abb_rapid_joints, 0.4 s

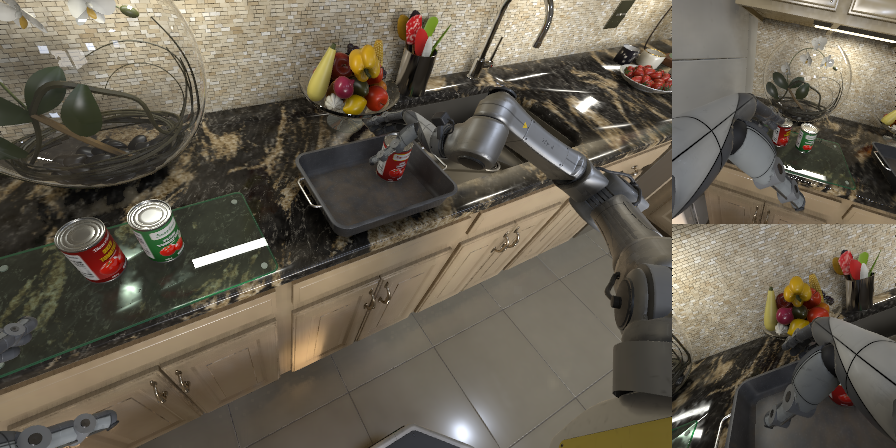R joints -23 66 41 123 -141 65 -76, 498 -581 170, 78 16 -60, 26 -96 8, 95, tips 10 -4 134, 25 107 136, 7 106 135, -11 107 131. L joints 57 46 -28 90 -94 54 -142, 671 37 258, -8 -76 -65, -95 26 -18, 104, tips 9 10 133, 25 -112 135, 6 -113 135, -11 -113 131. Torso joints 725. Camera 431 53 619, 12 -63 -77, -94 -31 11
T_ROB_R: MoveAbsJ [-23.4,66.0,41.5,123.4,-140.6,65.2,-76.4], vmax, fine, tool0;
T_ROB_R: g_MoveTo 94.9;
T_ROB_R: Set_thumb [9.6,-4.5,133.6];
T_ROB_R: Set_index [24.7,106.9,135.6];
T_ROB_R: Set_middle [6.6,106.4,135.4];
T_ROB_R: Set_ring [-11.3,107.4,131.4];
T_ROB_L: MoveAbsJ [56.9,45.5,-28.4,90.4,-93.9,53.8,-142.4], vmax, fine, tool0;
T_ROB_L: g_MoveTo 103.7;
T_ROB_L: Set_thumb [8.8,9.9,133.1];
T_ROB_L: Set_index [24.9,-112.5,134.8];
T_ROB_L: Set_middle [6.5,-112.5,135.3];
T_ROB_L: Set_ring [-11.4,-113.2,131.3];
Set_torso [725.3];

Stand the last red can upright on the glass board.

T_ROB_R: MoveAbsJ [-34.6,58.8,53.2,122.1,-139.2,62.2,-81.2], vmax, fine, tool0;
T_ROB_R: Set_index [24.6,106.2,135.6];
T_ROB_R: Set_middle [6.6,106.5,135.4];
T_ROB_R: Set_ring [-11.2,107.6,131.3];
T_ROB_L: MoveAbsJ [56.9,45.5,-28.4,90.3,-94.0,53.8,-142.5], vmax, fine, tool0;
